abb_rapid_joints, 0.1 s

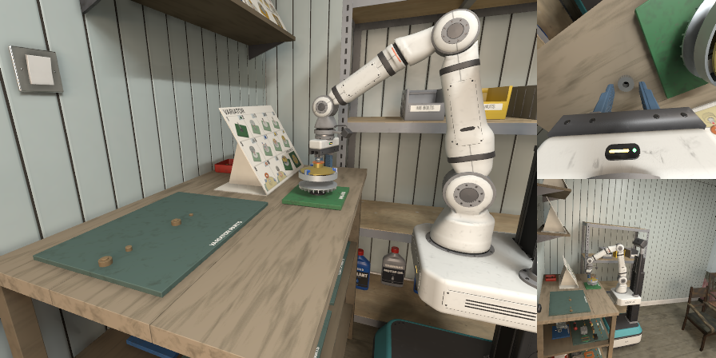R joints 8 6 117 0 57 15, 464 -58 876, 0 0 -100, 39 92 0, 44. Torso joints 306. Base. Camera 279 888 1117, 37 -89 -26, -93 -38 -2
MoveAbsJ [8.2,5.8,117.3,0.0,57.1,14.5], vmax, fine, tool0;
g_MoveTo 44.0;
Set_torso [305.6];
Set_base [0.0,0.0,0.0];

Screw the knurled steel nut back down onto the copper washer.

MoveAbsJ [8.2,5.9,117.6,0.0,56.8,14.5], vmax, fine, tool0;
Set_base [-0.1,0.0,0.0];
